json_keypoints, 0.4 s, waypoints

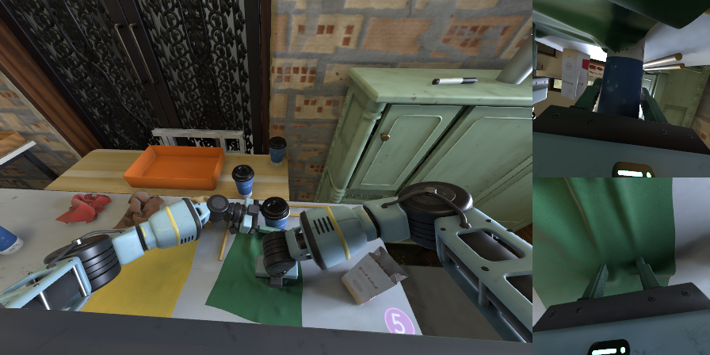R 332 -14 13, 1 0 -100, -1 -100 0, 50. L 496 -12 77, 3 -94 -34, 100 3 0, 65. Base. Head 3 45. Camera 161 5 629, 71 4 -71, 5 -100 0
{"right": {"points": [330.7, -13.8, 133.1, 332.2, 21.2, 13.1, 331.2, -49.0, 13.1]}, "left": {"points": [491.6, 100.8, 118.3, 538.0, -10.5, 77.4, 453.1, -13.3, 77.1]}, "base": [0.0, 0.0, 0.000], "head": [0.054, 0.786]}

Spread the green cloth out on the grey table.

{"right": {"points": [329.2, -14.8, 129.1, 329.8, 19.8, 8.9, 328.9, -50.5, 9.3]}, "left": {"points": [491.5, 100.8, 112.4, 534.9, -10.4, 71.4, 456.1, -13.2, 71.2]}, "base": [-0.2, 0.0, 0.000]}
